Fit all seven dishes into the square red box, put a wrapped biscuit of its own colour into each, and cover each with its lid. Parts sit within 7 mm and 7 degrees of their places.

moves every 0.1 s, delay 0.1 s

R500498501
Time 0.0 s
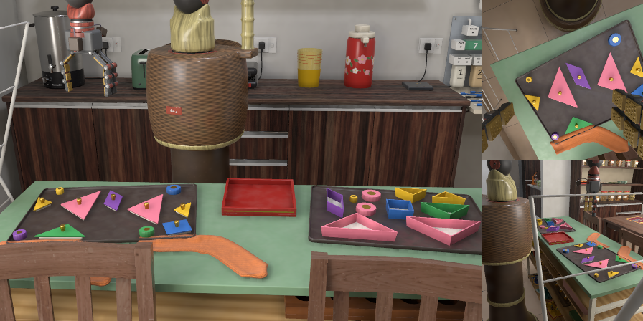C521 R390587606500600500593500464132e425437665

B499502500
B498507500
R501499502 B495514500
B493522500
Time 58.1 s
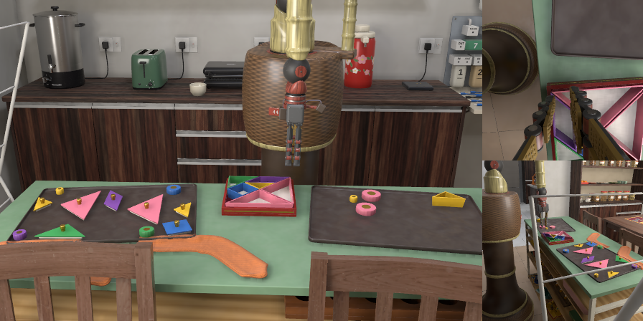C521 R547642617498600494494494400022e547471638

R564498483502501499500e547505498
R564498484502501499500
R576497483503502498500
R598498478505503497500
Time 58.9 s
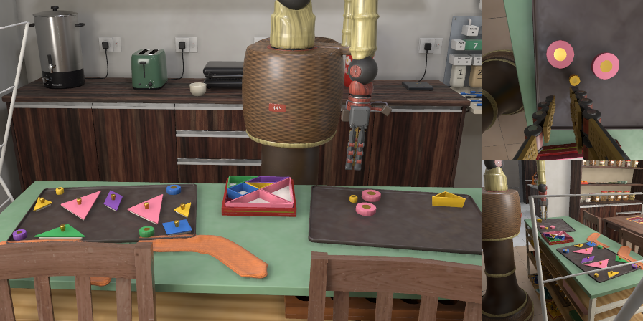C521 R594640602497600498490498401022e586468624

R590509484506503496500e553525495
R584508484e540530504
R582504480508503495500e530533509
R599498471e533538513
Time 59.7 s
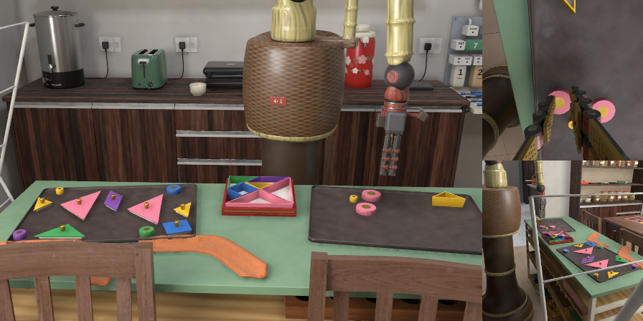C521 R610643599498600497489497401022e598472623

R671517452e561587525
R673521451e562592525
R674522451e563594525
Re563594525
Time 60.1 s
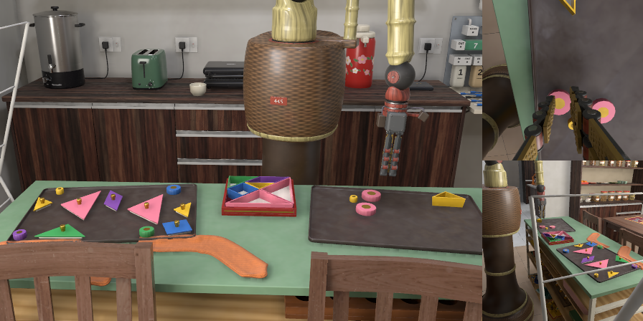C521 R610643599498600497489497401022e598472623

Re563594525
Re563594525
Re563594525
Re563594525
Re563594525
R499498502500500500500
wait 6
R499499500
R500499499499500500500
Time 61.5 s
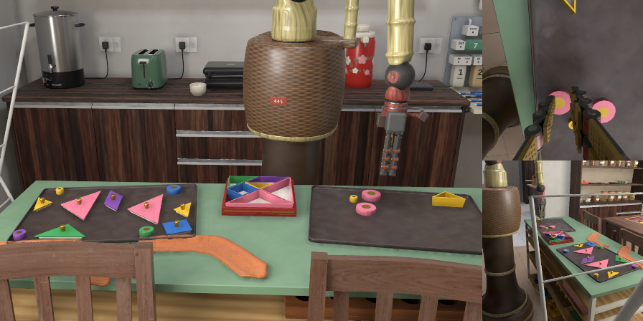C521 R610643599497600497489497401022e598472623

R500498498498500500500
R500497496498500499500
R500498495498500499500
R500499495497500499500
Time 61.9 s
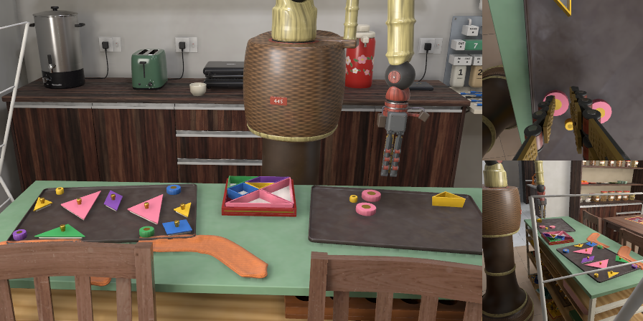C521 R610642597498600495489495401022e598472623

R501498494497500499500
R502497493496500499500
R503497492496501499500
R504498494497501498500
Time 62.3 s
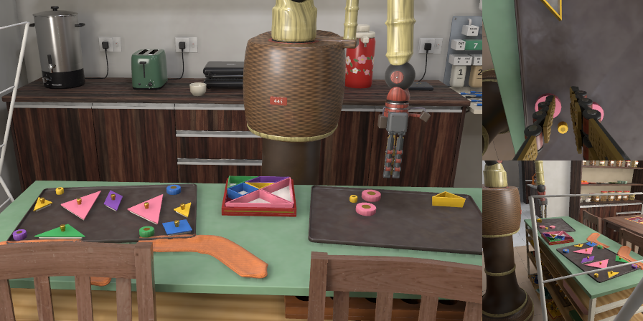C521 R612642594500600491488491401022e597472623

R505498494497500497500
R505498494497500497500
R507498495497500496500
R507498498498500496500
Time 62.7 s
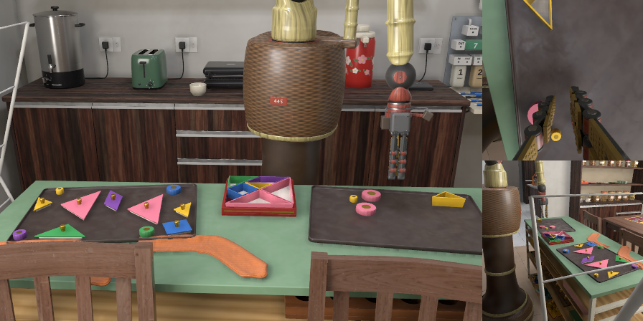C521 R614642590504599487487488402022e596472624

R508498499498500496500
R508498501499500496500
R508499503500500495500
R507499505501500495500
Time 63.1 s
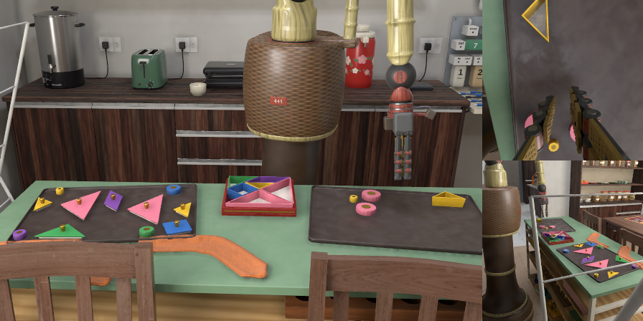C521 R618641589510598486487487402022e597472623

R506499507503499496500e499505498
R504499509504499497500
R503497512505499498500
R503492512505500498500
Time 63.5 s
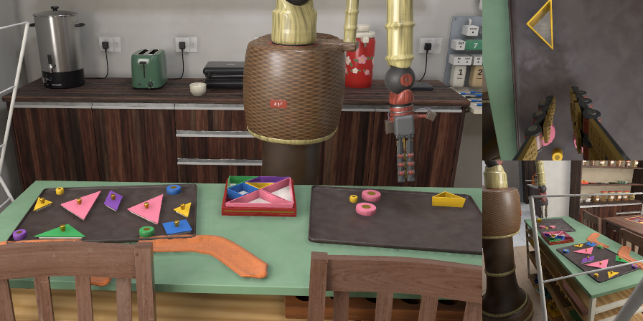C521 R621642589514598489487491401022e596473623

R499499517506500499500
R496501515506500500500
R494500512505500500500
R493500512504500501500
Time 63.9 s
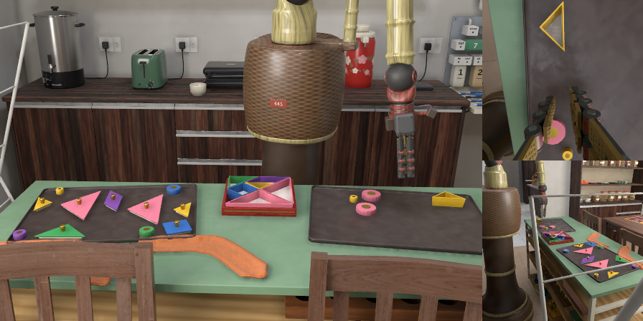C521 R621642594515599497487499401022e595472622

R492500511504500502500
R491500511504500503500
R490500509504500503500
R489500508503500504500
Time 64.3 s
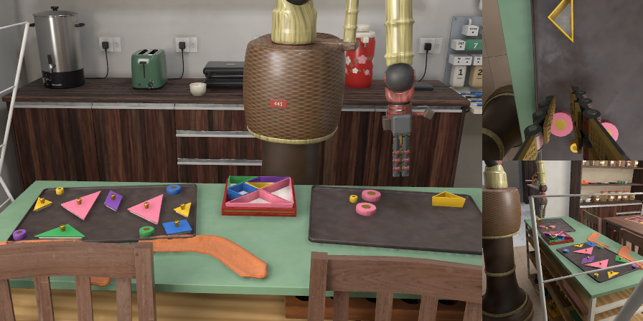C521 R618642598511599503487504401022e595473622

R489499506502500504500
R489499506502501504500
R490499504501501504500e498506501
R491499503501500503500
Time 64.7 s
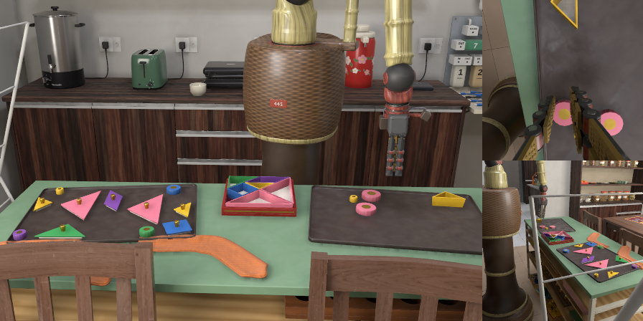C521 R613642599505600506486506401022e595473622

R492499504501500503500
R494496501
R495499502500500502500
R496499501500500502500
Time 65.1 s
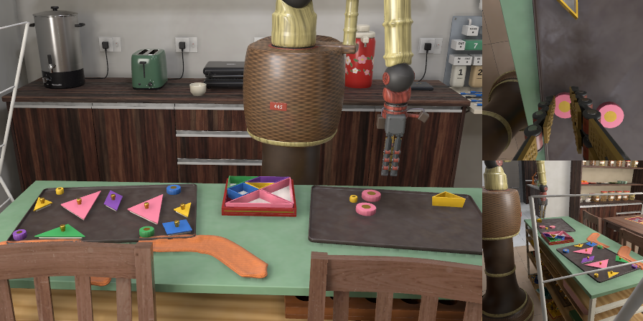C521 R611642600503600507485507401022e594473622

hold
R499498501
hold
hold
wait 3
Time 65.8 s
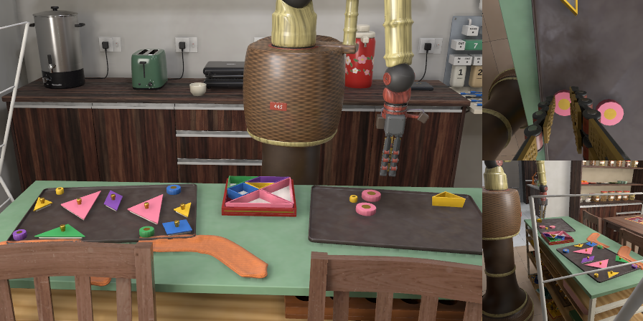C521 R610643600501600507485507401022e594473622

Re500504500
hold
R499498502e499504502
Re499504502
R499498502e498506503
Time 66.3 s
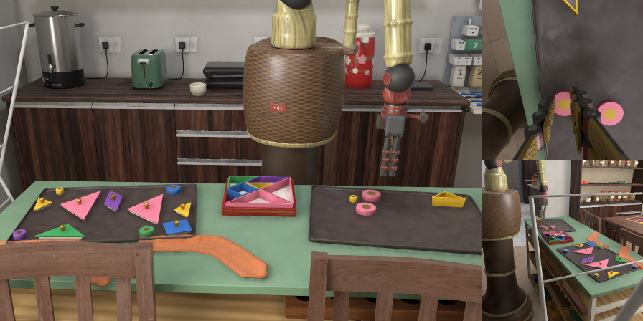C521 R610642600501600506485506401022e594474623

Re498505504
Re498506504
Re498506504
Re497506505
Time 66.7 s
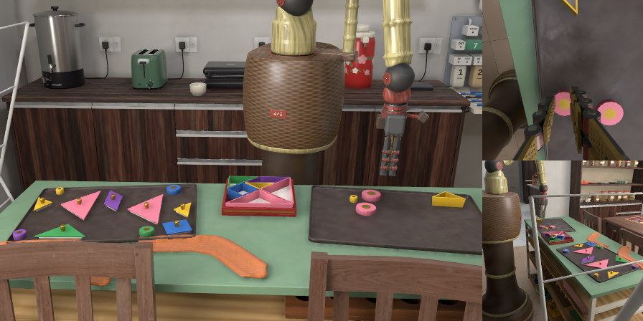C521 R610642600501600507485507401022e592474626

Re497507506
Re496508507
Re496508507
Re496508507
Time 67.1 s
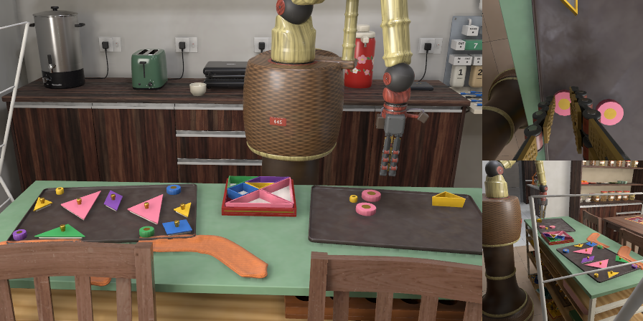C521 R610642600501600506485506401022e590476629

Re496508507
Re496509507
Re496509508
Re496510508
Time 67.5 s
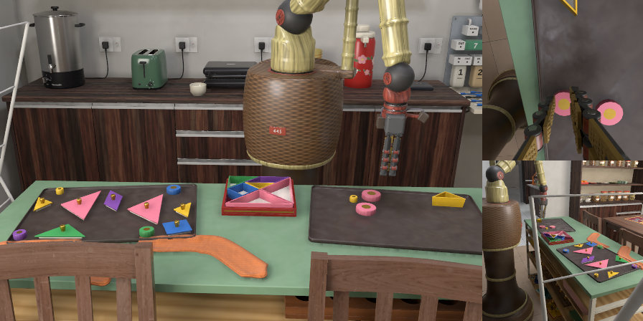C521 R610642600501600506485507401022e588478634

Re495510508
Re495510508
Re495510508
Re496511508
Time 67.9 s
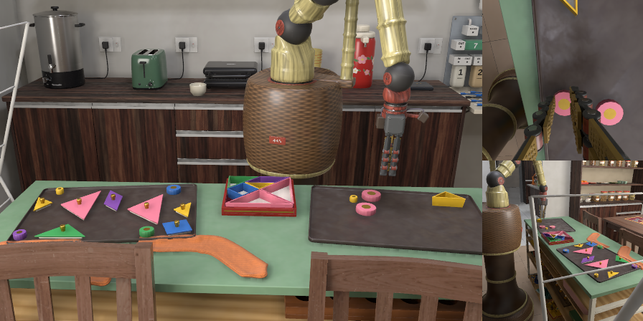C521 R610642600501600506485507401022e585480638

Re496511508
Re496512508
Re495512508
Re495512508
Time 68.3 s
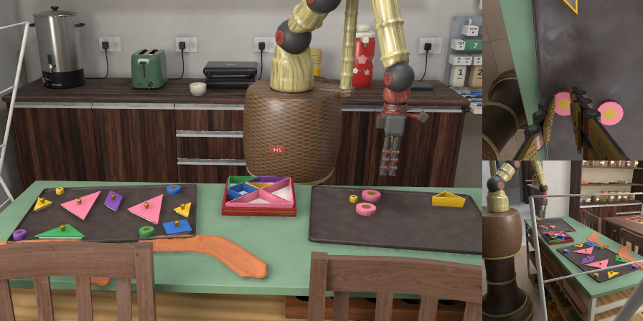C521 R610642600501600507485507401022e583483643

Re496512508
Re496513507
Re496513508
R499499501e496514508
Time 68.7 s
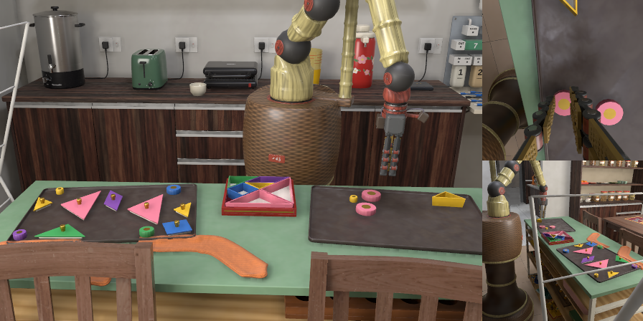C521 R610642600501600506485507401022e580487648

Re496514508
Re496514508
R500499501e497513506
Re498511504
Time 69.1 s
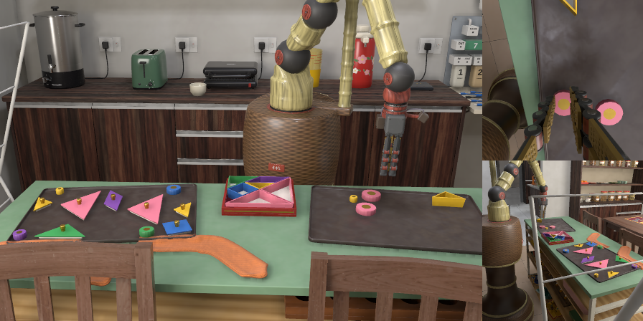C521 R610642600501600507485507401022e578491653

Re499509502
Re500508501
hold
Re501506499
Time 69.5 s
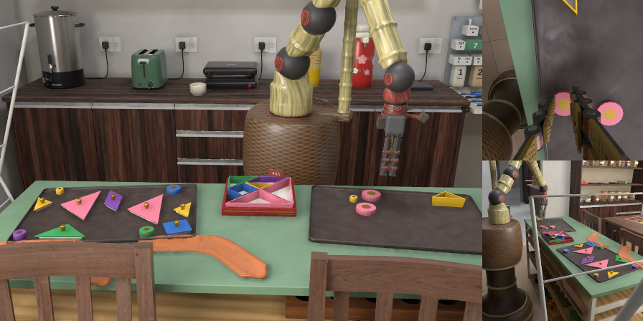C521 R610642600501600507485507401022e577493655

hold
hold
hold
hold
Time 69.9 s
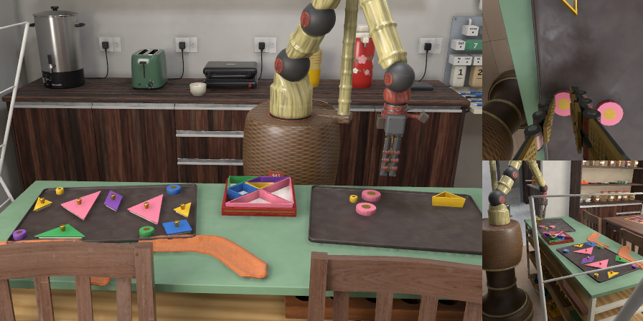C521 R610642600501600507485507401022e576493655

R511499498
R525499494
R540500489
R550500486
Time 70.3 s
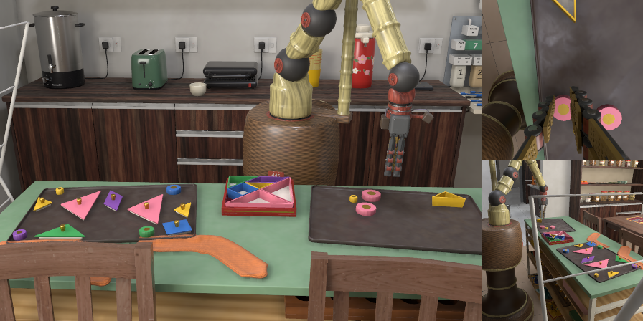C521 R617642598501600507485507401022e581496653

R554500485
R553500485
R548502487
R542504489
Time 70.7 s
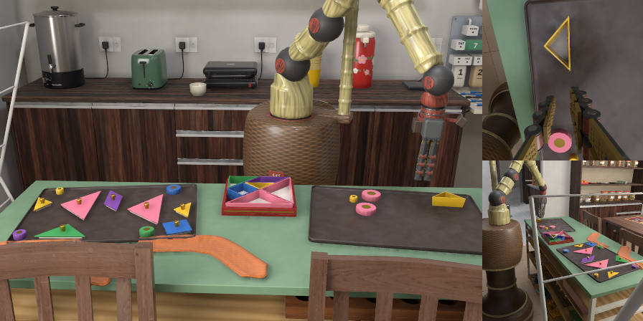C521 R639643591500600507485507401022e593505649

R533506492
R525507494
R516508496
R508508498
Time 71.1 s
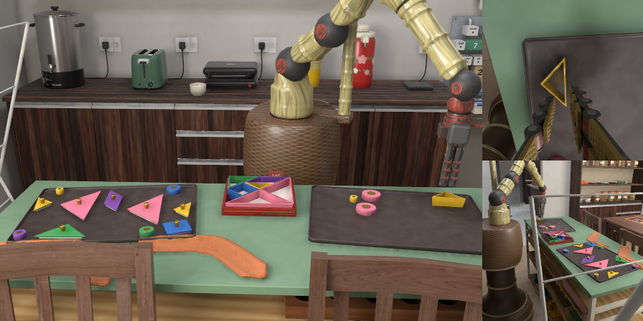C521 R653646588500600507485507401022e600512646

R502505500
hold
hold
hold
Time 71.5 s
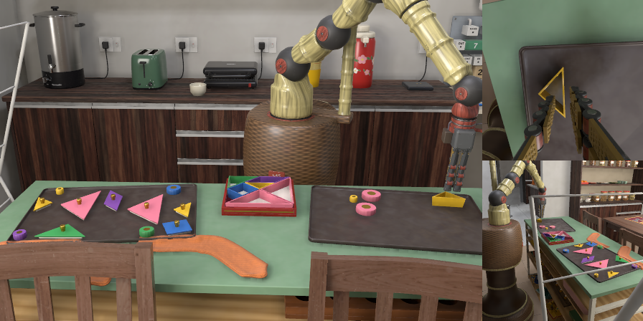C521 R654649587501600507485507401022e600513645

hold
R500506501
R500514502
R499519503
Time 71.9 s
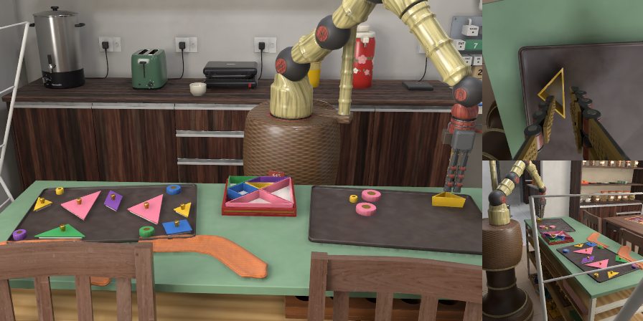C521 R654652587501600507485507401022e601515644

R499517502
R499513501
R499509501500501499478
R499504501
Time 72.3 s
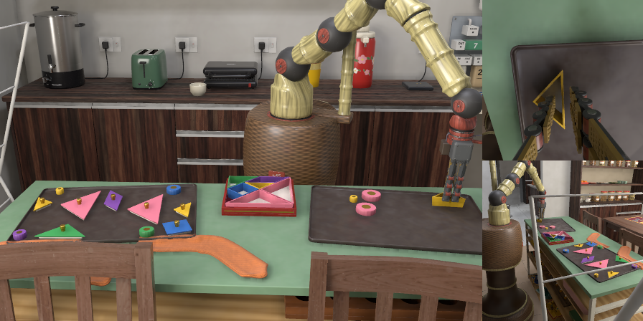C521 R654658587501600507485507401022e603518642

R499501501500500500500
R500499501
hold
hold
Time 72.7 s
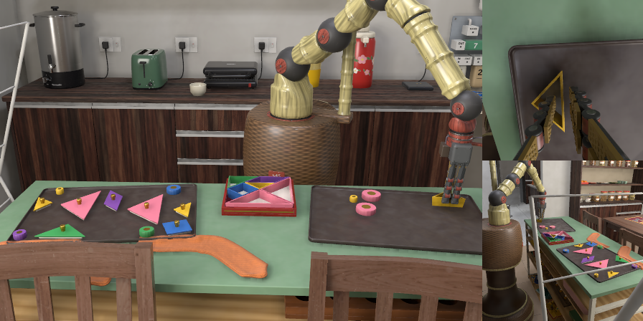C521 R654659587501600507485507401015e603519642

hold
hold
hold
R499485501
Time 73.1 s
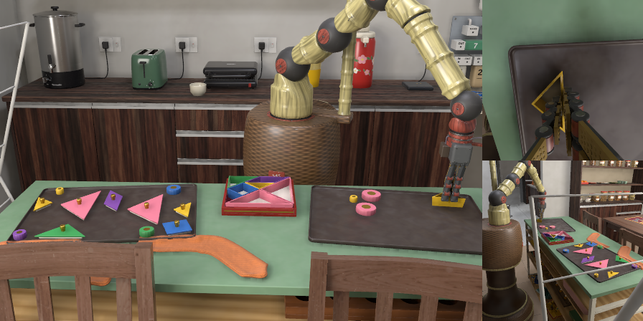C521 R654659587501600507485507401002e603519642

R498472501
R493462501
R483463502500501500500
R465469502500504500500
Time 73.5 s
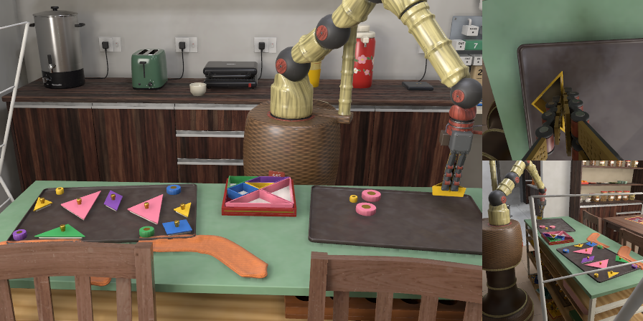C521 R651647587502600507484507401002e598511646

R448478502500508500500
R437487502500513500500
R435492502500516501500
R435496502501518501500
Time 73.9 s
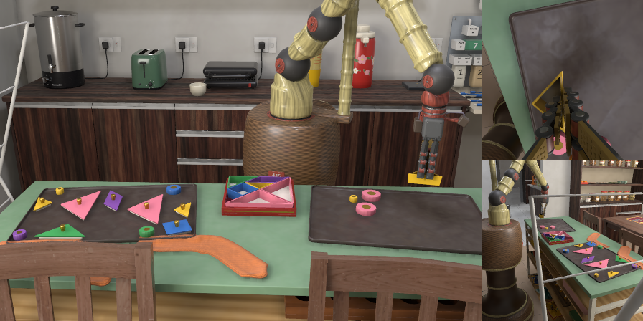C521 R627641587504600506468507405002e584500649

R436498502500519501500
R436499503500519501500
R435498503500519501500
R434498502500519501500
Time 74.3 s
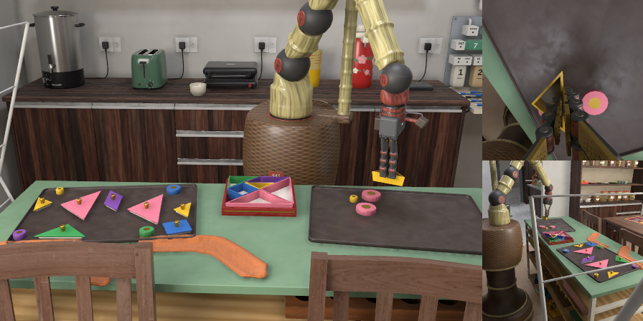C521 R600640588505600505444507417002e570494650

R434499502500519501500
R435499502500519501500
R436499502500519501500
R435498502500519502500
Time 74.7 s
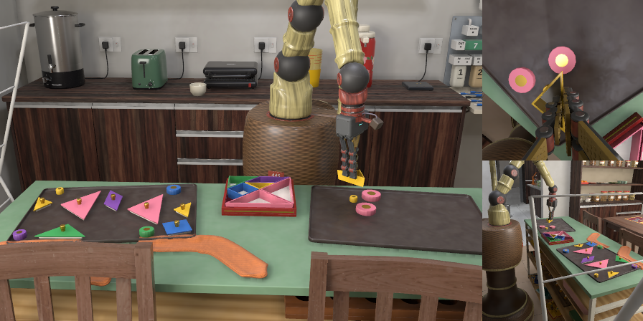C521 R573641588507600504424508435002e556491652

R435498501500519502500
R435499501500519501500
R435500502500519501500
R434499502500519501500
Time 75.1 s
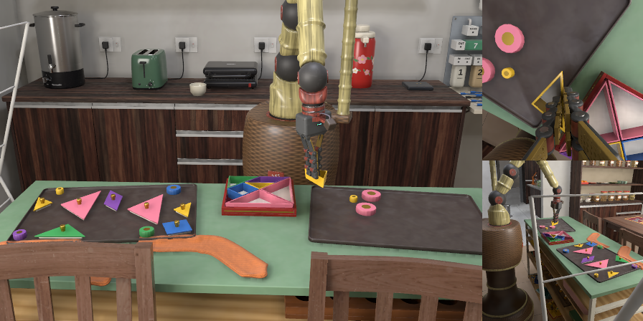C521 R546641588507600502409508458002e543490652

R434498501500519501500
R435498501500519501500
R435499502500519502500
R437500501500518502500
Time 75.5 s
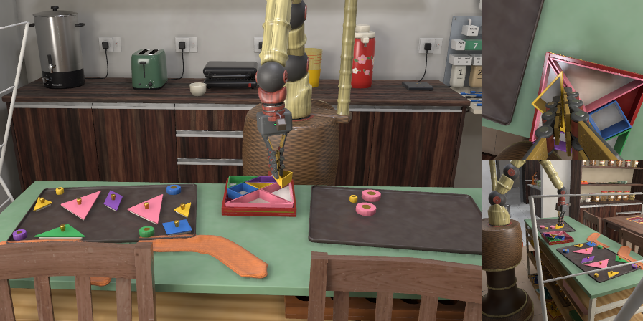C521 R519640589508600500401507485002e530490653

R440501501500516501500
R446503501500512501500
R453506501500508501500
R462508501500504501500
